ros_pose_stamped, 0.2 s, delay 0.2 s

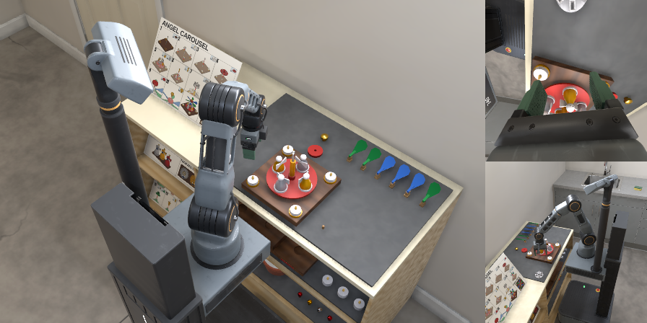R 390 166 136, 0 -1 -100, 88 48 -1, 73. Base. Camera -457 -639 1421, 46 46 -76, 69 -72 -2
pose: {position: {x: 0.3904, y: 0.1660, z: 0.1359}, orientation: {x: 0.510, y: 0.860, z: -0.006, w: 0.002}}
gripper: {position: 0.0735}
base: {forward: 0.0000, left: 0.0000, turn_left: 0.000}

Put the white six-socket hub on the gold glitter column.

pose: {position: {x: 0.3612, y: 0.2695, z: 0.0883}, orientation: {x: 0.368, y: 0.930, z: -0.001, w: 0.000}}
gripper: {position: 0.0737}
